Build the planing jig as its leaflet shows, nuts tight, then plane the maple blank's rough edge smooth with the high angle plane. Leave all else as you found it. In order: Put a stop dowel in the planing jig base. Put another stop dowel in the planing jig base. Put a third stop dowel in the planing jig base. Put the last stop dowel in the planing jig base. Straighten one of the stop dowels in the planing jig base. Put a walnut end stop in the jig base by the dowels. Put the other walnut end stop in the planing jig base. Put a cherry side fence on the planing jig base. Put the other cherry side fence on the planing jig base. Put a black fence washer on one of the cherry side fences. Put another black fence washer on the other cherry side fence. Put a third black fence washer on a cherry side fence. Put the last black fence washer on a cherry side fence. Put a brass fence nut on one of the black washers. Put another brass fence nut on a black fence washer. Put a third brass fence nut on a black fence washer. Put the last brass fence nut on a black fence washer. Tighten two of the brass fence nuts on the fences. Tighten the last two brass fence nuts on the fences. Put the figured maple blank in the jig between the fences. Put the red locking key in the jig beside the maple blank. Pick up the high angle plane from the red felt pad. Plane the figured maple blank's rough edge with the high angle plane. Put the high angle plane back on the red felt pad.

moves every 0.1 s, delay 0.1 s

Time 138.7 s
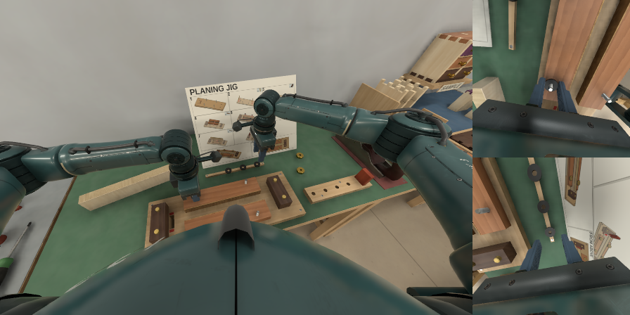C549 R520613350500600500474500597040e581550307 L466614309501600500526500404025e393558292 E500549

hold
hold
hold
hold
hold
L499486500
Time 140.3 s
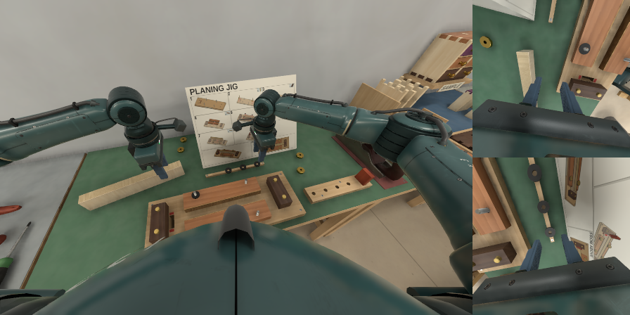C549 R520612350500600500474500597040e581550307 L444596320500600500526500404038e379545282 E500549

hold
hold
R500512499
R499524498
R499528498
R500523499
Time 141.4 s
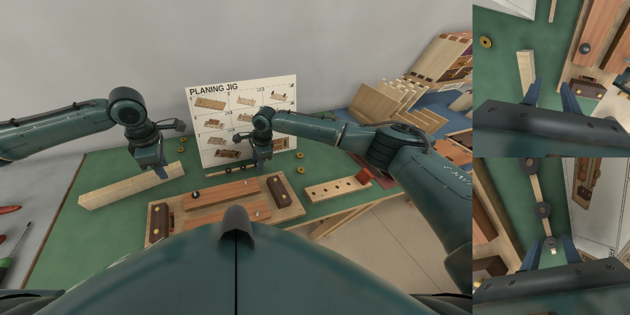C549 R519625350500600500474500597040e579556306 L444597320500600500526500404038e379545282 E500549

R500500500500500500460
hold
hold
hold
hold
hold
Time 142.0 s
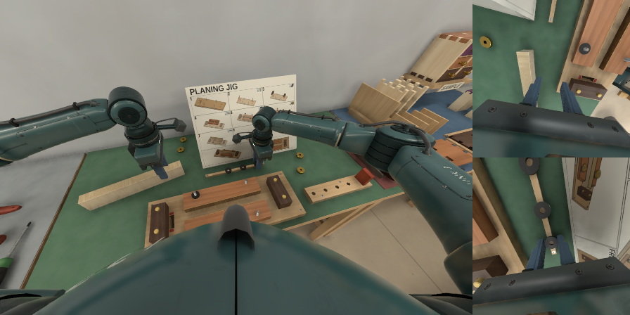C549 R519625350500600500474500597025e579556306 L444597320500600500526500404038e379545282 E500549

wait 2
R500484498
R499470492
R496468475e513484499
R494476458e515487497
R494481451
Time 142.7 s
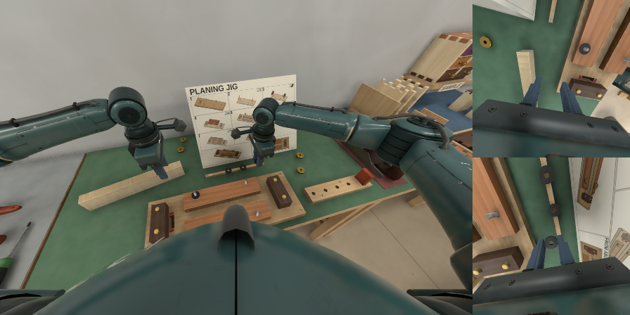C549 R518613340500600501474499597025e585551305 L444597320500600500526500404038e379545282 E500549

R493484448
R493488446
R493492446
R492496445
R492499446499500499500
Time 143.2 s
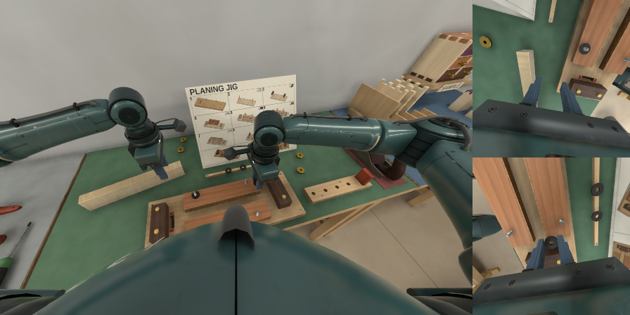C549 R514607311499600501474499597025e589551303 L444597320500600500526500404038e379545282 E500549

R494501453
R495501462
R497500477e495502502
R498500490e497498502
R499500497
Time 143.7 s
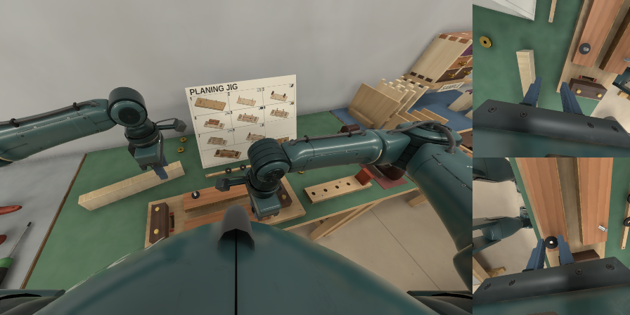C549 R511607295500600501474499597025e586553304 L444597320500600500526500404038e379545282 E500549

hold
hold
hold
R504505502500500501500
R507511503
R506511502
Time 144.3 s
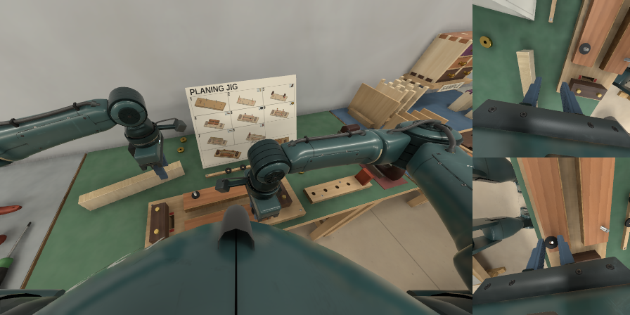C549 R512608295499600500474499597025e588554303 L444597320500600500526500404038e379545282 E500549

R502510501
R500511500
R500512500
R500507500
hold
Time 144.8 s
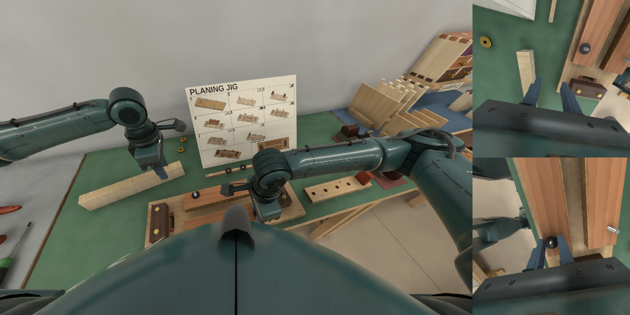C549 R513614295499600500474499597025e589556302 L444597320500600500526500404038e379545282 E500549

hold
R500500500500500500513
hold
hold
hold
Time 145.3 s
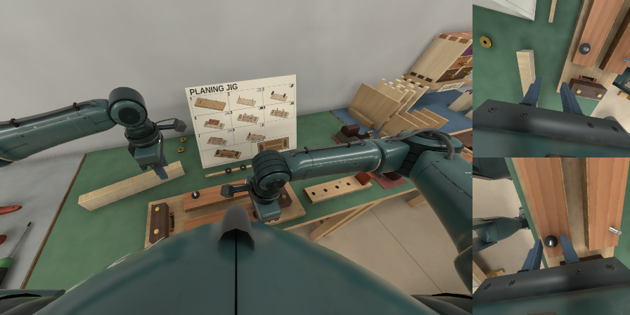C549 R513615295499600501474499597038e588556302 L444597320500600500526500404038e379545282 E500549

hold
hold
R499486502
R499474508
R496479524500500500503
R493491539
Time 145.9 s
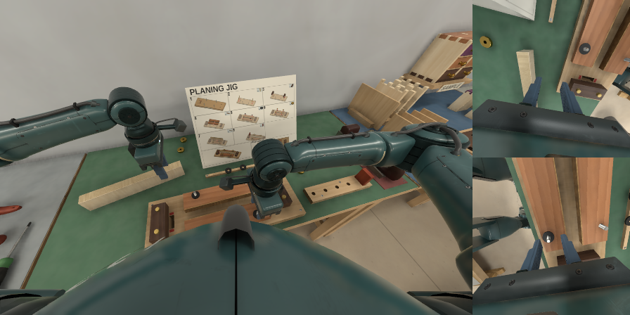C549 R512607300499600501474499597041e588552303 L444597320500600500526500404038e379545282 E500549

R492497548
R491499549
R491501549
R491502550
R492506550e480496508
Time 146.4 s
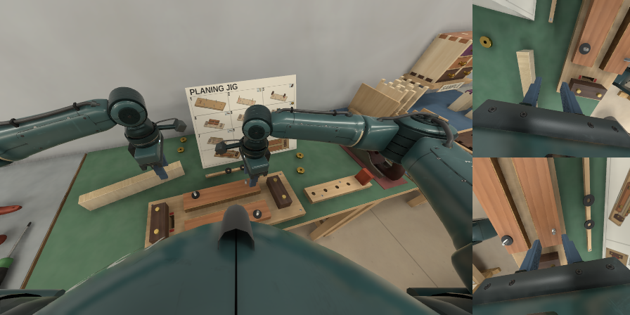C549 R508607326500600500474500597041e581550307 L444597320500600500526500404038e379545282 E500549

R492510547
R493512541
R495513532
R497509519
R498505508
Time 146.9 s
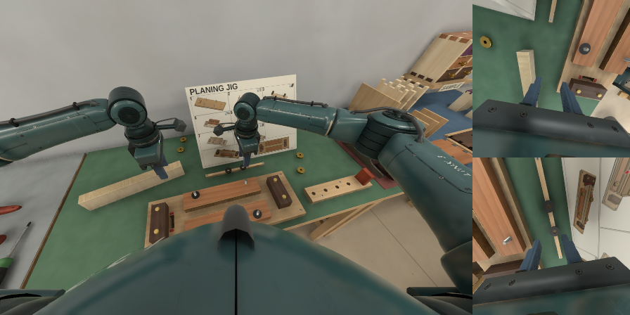C549 R505612345500600500474500597041e571551309 L444597320500600500526500404038e379545282 E500549

hold
hold
R501500500
hold
hold
hold
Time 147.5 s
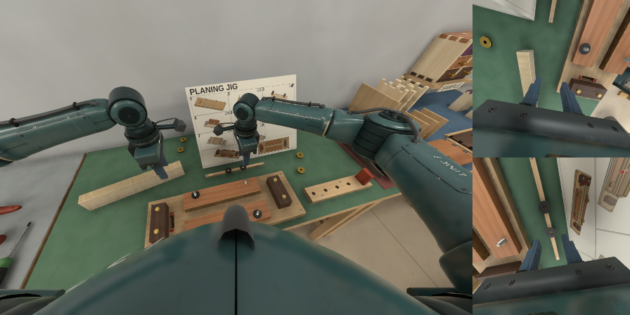C549 R505613346500600500474500597041e571551309 L444597320500600500526500404038e379545282 E500549

R500511500
R500522500
R499526500
R499521501
R500515500
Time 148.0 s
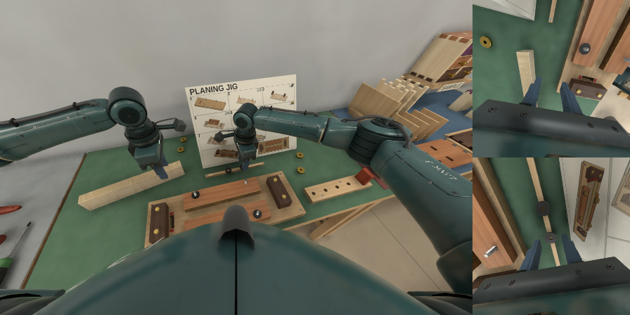C549 R505622346500600500474500597041e569556308 L444597320500600500526500404038e379545282 E500549

R500509500
hold
hold
R500500500500500500460
hold
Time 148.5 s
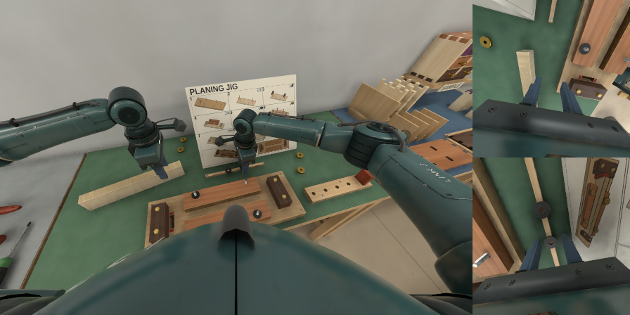C549 R505625346500600500474500597041e569557308 L444597320500600500526500404038e379545282 E500549

hold
hold
hold
hold
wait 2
R500486499
